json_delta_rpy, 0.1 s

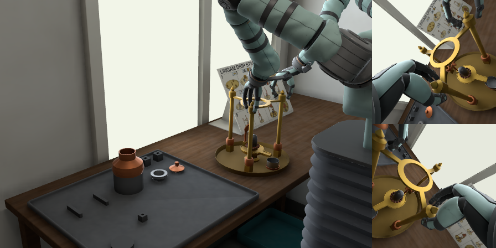R 395 -93 246, 1 0 -100, 98 22 1, 32, tips 13 17 104, 20 61 105, 5 62 105. L 395 91 245, 0 0 -100, -89 45 0, 32, tips 13 -17 104, 20 -62 105, 5 -61 105. Base. Camera -377 1195 698, 65 -67 -36, -72 -70 0

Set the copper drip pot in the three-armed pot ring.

{"right": {"grip": 0.41}}
